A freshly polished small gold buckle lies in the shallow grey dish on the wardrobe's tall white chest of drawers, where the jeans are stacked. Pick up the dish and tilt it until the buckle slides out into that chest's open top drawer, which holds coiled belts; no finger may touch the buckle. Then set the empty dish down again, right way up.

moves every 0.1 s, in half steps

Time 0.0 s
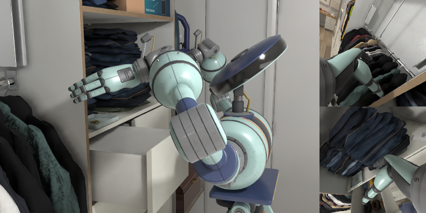C510 R504534622451533419427534559096t515488623i521606624m504606625r487607622e573575688 L449534500423541549553499585096t515512623i521394624m504394625r487393622e518546424

R504500498 L504500498
R501500490502500502500t500503501i500497501m500496500r500496500
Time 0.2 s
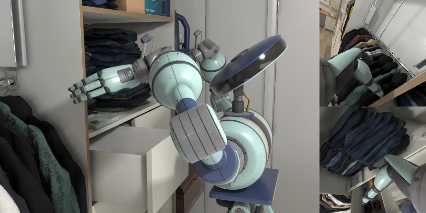C510 R504534622451533420427534559096t515488623i521606624m504606625r487607622e573575688 L449534500423541549553499585096t515512623i521394624m504394625r487393622e518546424

R495502476508502503500t500507501i500493501m500493500r500493500
R489504457515504504500t500510501i500490501m500490500r500490500
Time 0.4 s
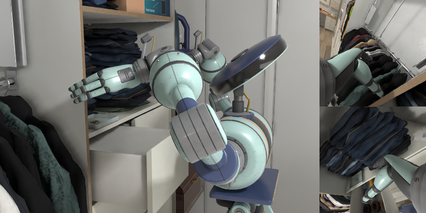C510 R503535619450536421427531561093t515493624i521600626m504601625r488601622e571574687 L449534501423541549553499585096t515512623i521394624m504394625r487393622e518546424

R481508438521504508500t500511500i500489500m500489500r500490500
R474510422527504509500t500511500i500490500m500489500r500489500
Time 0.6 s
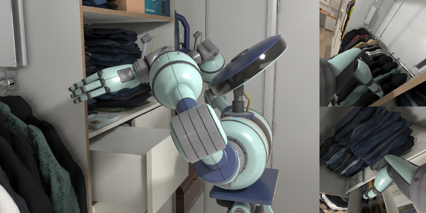C510 R500536613447541426427523564079t515500624i521593625m504594625r488595622e565570686 L449534500423541549553499585096t515512623i521394624m504394625r487393622e518546424

R467514415531506509500t500511500i500490500m500489500r500489500
R465514415533506509500t500511500i500489500m500489500r500489500
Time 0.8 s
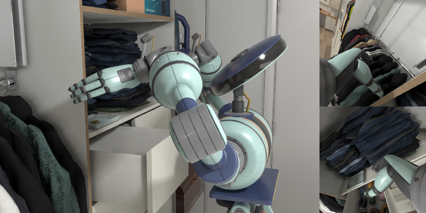C510 R496538604444548432428513568066t515506624i521587626m504588625r488588622e557564682 L449534500423541549553499585096t515512623i521394624m504394625r487393622e518546424

R463516417535506508500t500511500i500489500m500489500r500489500
R461518422535504508500t500506500i500498500m500499500r500495500
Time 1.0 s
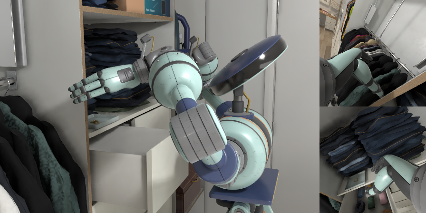C510 R491541596441555441429501571053t515513624i521580626m504581625r488581622e548557676 L449534500423541549553499585096t515512623i521394624m504394625r487393622e518546424

R462518424535504508500t501519498i500492499m500496499r500495500e444452448
R462518428535504506500t500499500i500498500m500498500r500499500e456450446
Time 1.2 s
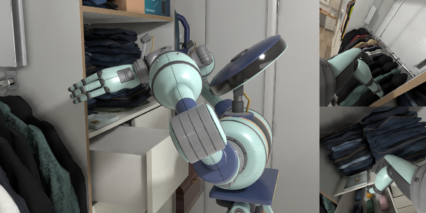C510 R486543588439561449430490571044t515520624i521578625m504581625r488580622e542551669 L449534500423542549553499585096t515512623i521394624m504394625r487393622e518546424

R461520432535504506500t500499500i500499500m500499500r500498500e458454442
R461522436535504506500t499494501i500501501m500498501e466456441
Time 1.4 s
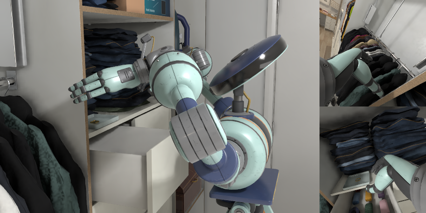C510 R482546582437566459432479570048t515516624i521578625m504580625r488579622e538544662 L449534500423541549553499585096t515512623i521394624m504394625r487393622e518546424

R459522440535504506500m500498500e465462439
R460522442535504504500i500499500e469466439
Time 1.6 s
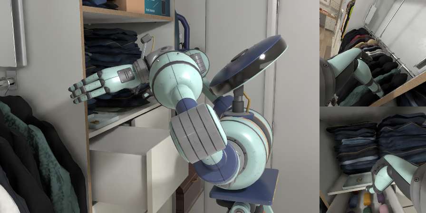C510 R477549576435569469433468567048t515516625i521578626m504578625r488579622e535537655 L449534500423541549553499585096t515512623i521394624m504394625r487393622e518546424

R460522446533504505500e475464436
R460524450535502504500e473476438
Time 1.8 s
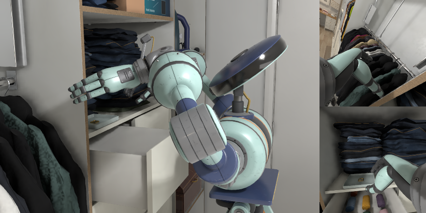C510 R472551571434572479435459564047t515516625i521578626m504578625r488579622e533532647 L449534500423542549553499585096t515512623i521394624m504394625r487393622e518546424

R461526454535502504500
R463528460535502504500e470492441
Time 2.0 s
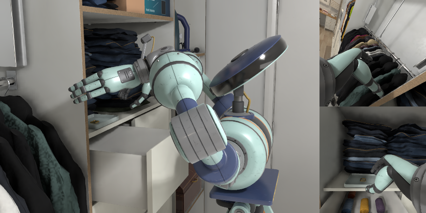C510 R467555567433573489436450558047t515516625i521578626m504578625r488579622e530529639 L449534500423541549553499585096t515512623i521394624m504394625r487393622e518546424

R464528462535502504500e484482441
R464528468535502504500e486484443
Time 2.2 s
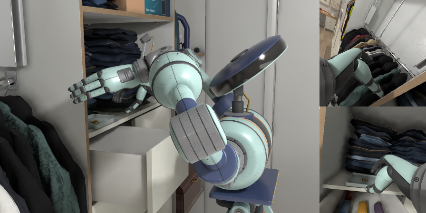C510 R463558563431573499437442551047t515516625i521578626m504578625r488579622e530526631 L449534500423542549553499585096t515512623i521394624m504394625r487393622e518546424

R467528471535500504500
R469530477537500504500
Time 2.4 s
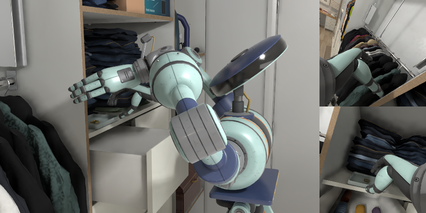C510 R459561561430571509438434543047t515516625i521578626m504578625r488579622e528524625 L449534500423541549553499585096t515512623i521394624m504394625r487393622e518546424

R470534483537500504500
R475530489532500503500
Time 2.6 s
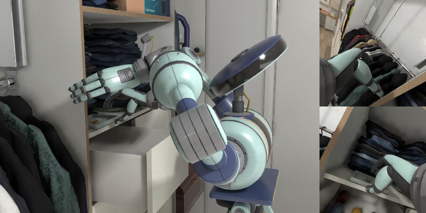C510 R455565560430568519439428534047t515516625i521578626m504578625r488579622e526524619 L449534500423541549553499585096t515512623i521394624m504394625r487393622e518546424

R481526494526500501500
R488520497520500502500
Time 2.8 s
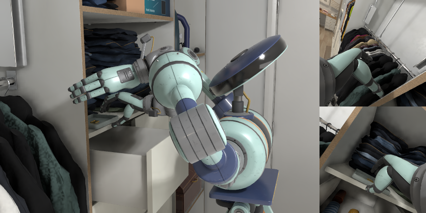C510 R453567560429566525439425527047t515516625i521578626m504578625r488579622e525524615 L449534500423541549553499585096t515512623i521394624m504394625r487393622e518546424

R494514499512500503500e476522499
R500506498506500501500e477524509
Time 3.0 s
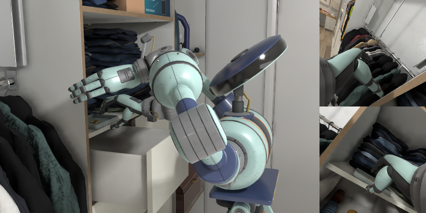C510 R452568560429565528440424524047t515516625i521578626m504578625r488579622e524525614 L449534500423541549553499585096t515512623i521394624m504394625r487393622e518546424

R502502500
hold
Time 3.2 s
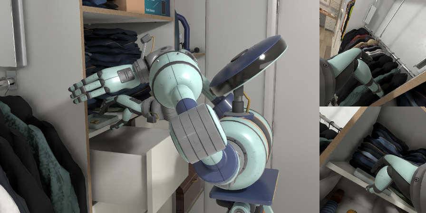C510 R452569560429564528440424524047t515516625i521578626m504578625r488579622e523526614 L449534500423541549553499585096t515512623i521394624m504394625r487393622e518546424

R504498498500500500500
Rr500499500
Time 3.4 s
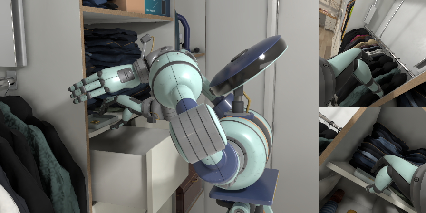C510 R452569560429564528440424523047t515516625i521578626m504578625r488579622e523526614 L449534500423541549553499585096t515512623i521394624m504394625r487393622e518546424

R504500500
R504504504
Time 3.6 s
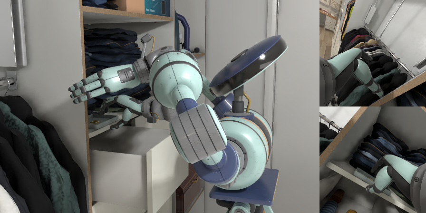C510 R452569560429564528440424523047t515516625i521578626m504578625r488578622e523526614 L449534500423541549553499585096t515512623i521394624m504394625r487393622e518546424

R503508506
R503508506
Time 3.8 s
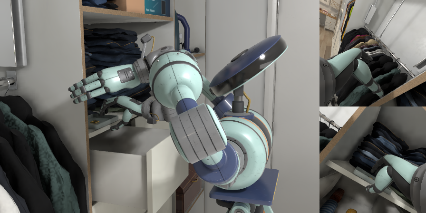C510 R452570561429564528440424523047t515516625i521578626m504578625r488578622e523526615 L449534500423541549553499585096t515512623i521394624m504394625r487393622e518546424

R503508506
R502506504
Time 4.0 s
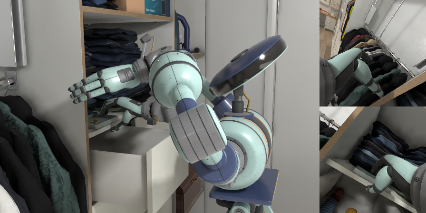C510 R452571562429565528440424524047t515516625i521578626m504578625r488578622e523527615 L449534500423541549553499585096t515512623i521394624m504394625r487393622e518546424

R502508504500498500500
R504508504
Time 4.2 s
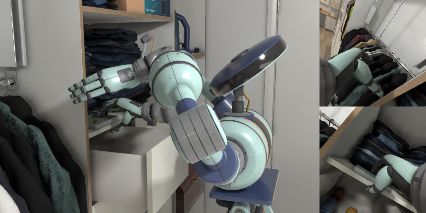C510 R452572562429565527440424523047t515516625i521578626m504578625r488578622e522527616 L449534500423541549553499585096t515512623i521394624m504394625r487393622e518546424

R504508502
R502508502
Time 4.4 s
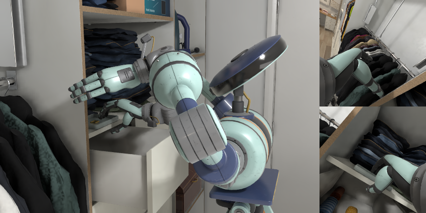C510 R452573563429565527440424523047t515516625i521578626m504578625r488578622e522527616 L449534500423541549553499585096t515512623i521394624m504394625r487393622e518546424

R502508502
R504508500
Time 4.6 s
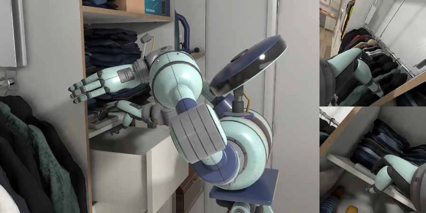C510 R452574563429565527440424523047t515516625i521578626m504578625r488578622e522528616 L449534500423541549553499585096t515512623i521394624m504394625r487393622e518546424

R504508500
R504510500
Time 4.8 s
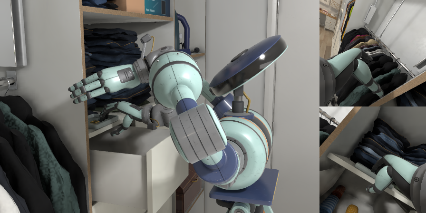C510 R452575563429564527440424523047t515516625i521578626m504578625r488578622e521528616 L449534500423541549553499585096t515512623i521394624m504394625r487393622e518546424

R504510500
R504510498
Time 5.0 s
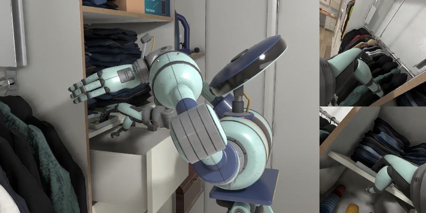C510 R452576563429565527440424523047t515516625i521578626m504578625r488578622e521529616 L449534500423541549553499585096t515512623i521394624m504394625r487393622e518546424

R502510498
R502510498e477526513
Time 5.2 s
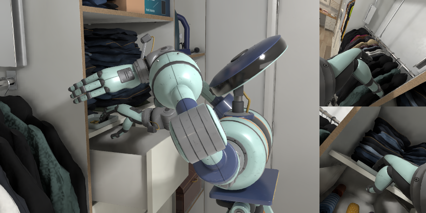C510 R452577563428564527440423523048t515516625i521578626m504579625r488578622e520529616 L449534500423541549553499585096t515512623i521394624m504394625r487393622e518546424

R504498500m500499500e493510511 L504500498
Ri500498500
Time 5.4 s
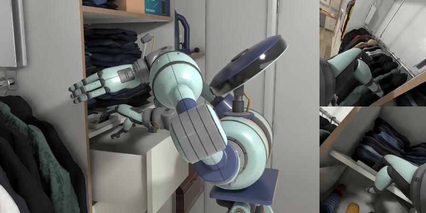C510 R452577563428564527440423523048t515516625i521578626m504578625r488578622e520529616 L449534500423541549553499585096t515512623i521394624m504394625r487393622e518546424

Rm500498500
hold
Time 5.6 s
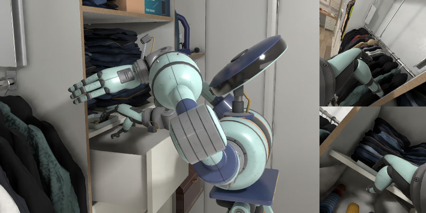C510 R452577563429564527440423523047t515516625i521578626m504578625r488578622e521529616 L449534500423541549553499585096t515512623i521394624m504394625r487393622e518547424

hold
Rm500499500
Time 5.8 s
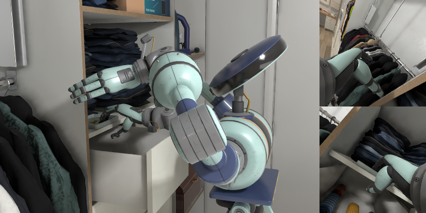C510 R452577564429564527440424523047t515516625i521578626m504578625r488578622e521529616 L449534500423541549553499585096t515512623i521394624m504394625r487393622e518547424

hold
R508498495
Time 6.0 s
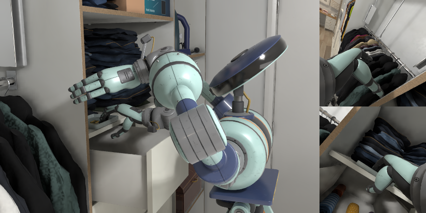C510 R452577563429564527440424523047t515516625i521578626m504578625r488578622e521529616 L449534500423541549553499585096t515512623i521394624m504394625r487393622e518547424

R515498492
R525498489e487514507
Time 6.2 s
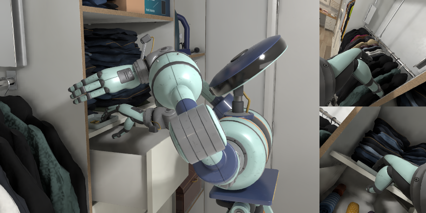C510 R454577563429564527440424523047t515516625i521578626m504578625r488578622e521529615 L449534500423541549553499585096t515512623i521394624m504394625r487393622e518547424

R533498486m500498500e479526512
R533498486m500499500e479526510
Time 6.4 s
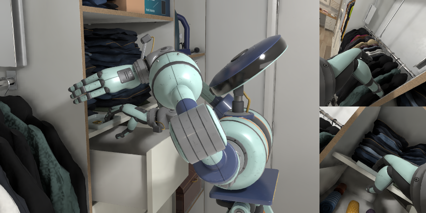C510 R457577561429564527440424523046t515516625i521577626m504577625r488578622e519530615 L449534500423541549553499585096t515512623i521394624m504394625r487393622e518547424

R529498489
R517496494m500501500
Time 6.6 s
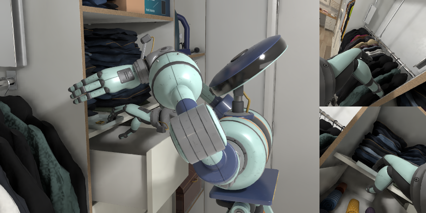C510 R459577561429564527440424523046t515516625i521577626m504577625r488578622e519531615 L449534500423541549553499585096t515512623i521394624m504394625r487393622e518547424

R504492498m500501500
R494488501
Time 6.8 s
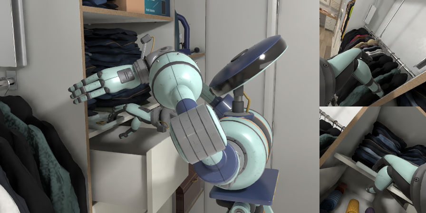C510 R459576560429564527440424523047t515516625i521577626m504578625r488578622e519531615 L449534500423541549553499585096t515512623i521394624m504394625r487393622e518547424

R490488503t500501500i500499500m500499500r500499500e505498513
R488488505t500505500i500495500m500495500r500496500e505496512
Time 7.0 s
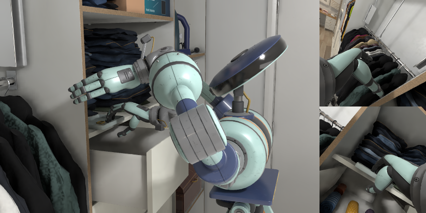C510 R457575561429565527440424523046t515516625i521576626m504577625r488577622e520530615 L449534500423541549553499585096t515512623i521394624m504394625r487393622e518547424

R490486505i500494500r500495500e501502514
R494490503t500505500i500494500m500495500r500495500
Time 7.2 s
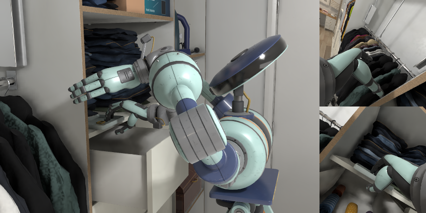C510 R456573562429564527440424523038t515520625i521572626m504573625r488574622e521528616 L449534500423541549553499585096t515512623i521394624m504394625r487393622e518546424

Rt500505500i500494500m500495500r500495500
Rt500505500i500494500m500495500r500495500
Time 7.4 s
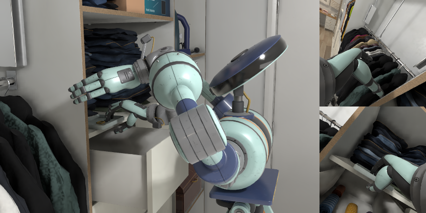C510 R456573562429565527440424523032t515522625i521569626m504571625r488571622e521528616 L449534500423541549553499585096t515512623i521394624m504394625r487393622e518547424

R504498498t500505500i500494500m500495500r500495500
Rt500505500i500494500m500495500r500495500
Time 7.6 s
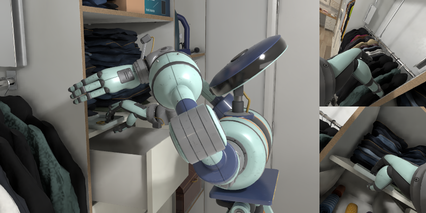C510 R456573562429565527440424523026t515525625i521565626m504568625r488568622e521528616 L449534500423541549553499585096t515512623i521394624m504394625r487393622e518547424

Rt500505500i500494500m500495500r500495500
Rt500506500i500494500m500495500r500495500
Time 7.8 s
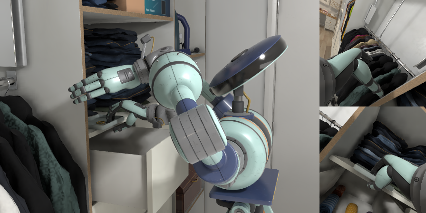C510 R456573562429565527440424523020t515528625i521561626m504565625r488565622e521528616 L449534500423541549553499585096t515512623i521394624m504394625r487393622e518547424

Rt500506500i500494500m500495500r500495500
Rt500506500i500494500m500495500r500495500
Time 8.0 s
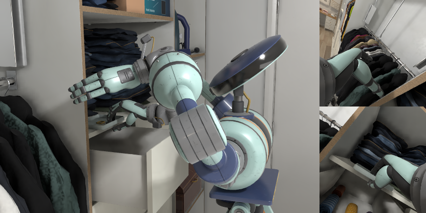C510 R456573562429564527440424523013t515532625i521559626m504562626r488562622e521528616 L449534500423541549553499585096t515512623i521394624m504394625r487393622e518547424

Rt500506500i500498500m500495500r500495500
Rt500506500i500499499m500494500r500494500
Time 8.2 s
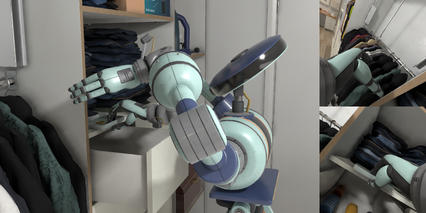C510 R456573562429564527440424523009t515535625i521558626m504559626r488559622e521528616 L449534500423541549553499585096t515512623i521394624m504394625r487393622e518547424

Rm500494500r500494500
Rt501511496i500491497m500497498r500493500
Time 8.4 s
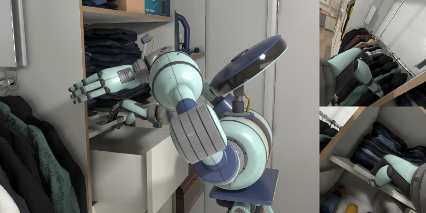C510 R456573562428564527440423523008t515535626i521557625m504559627r488555622e521528616 L449534500423541549553499585096t515512623i521394624m504394625r487393622e518547424

Rt503525489i499483494m500493495
Rt505536480i498478490m501489493r501494497
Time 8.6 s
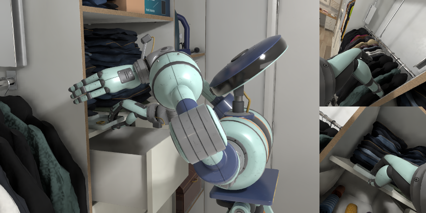C510 R456573562428564528440423523005t515536625i521554625m504557625r487554623e521528616 L449534500423541549553499585096t515512623i521394624m504394625r487393622e518547424

Rt505537480r501492496
Ri498480491m500492497
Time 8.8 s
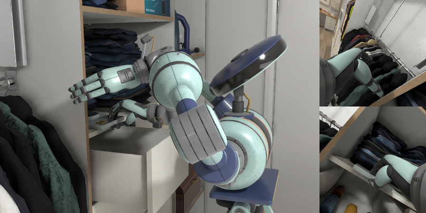C510 R456573562428564528440423523004t516536625i523554625m505556624r488554622e521528616 L449534500423541549553499585096t515512623i521394624m504394625r487393622e518547424

Rr501494497
hold
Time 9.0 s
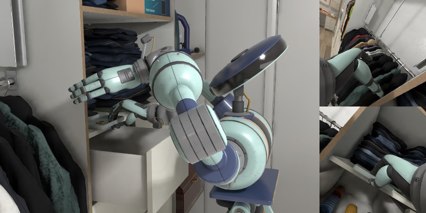C510 R456573562428564528440423522004t515536624i520554625m504556624r488554622e521528616 L449534500423541549553499585096t515512623i521394624m504394625r487393622e518547424

Ri499480490
hold
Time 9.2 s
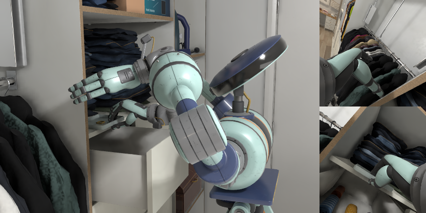C510 R456573562428564528440423522004t515536624i520554625m503556624r488553622e521528616 L449534500423541549553499585096t515512623i521394624m504394625r487393622e518547424

R504492500
R506478499
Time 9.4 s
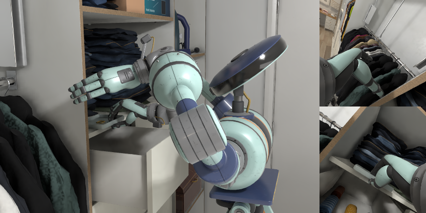C510 R456572562428564528440423522003t515537624i520553625m503556624r488553621e522528616 L449534500423541549553499585096t515512623i521394624m504394625r487393622e518547424

R512456495496500498500
R521436492494498497500
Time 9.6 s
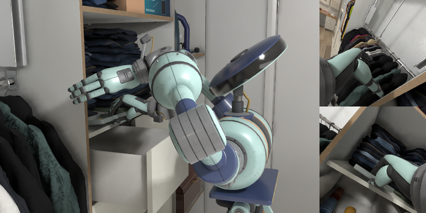C510 R457567561429565526439424523002t516538624i520555625m503555624r488553621e523526617 L449534500423542549553499585096t515512623i521394624m504394625r487393622e518547424

R535426488487494491500i499478489m501494498
R547428485479488488500t503534482i499476488m501495498
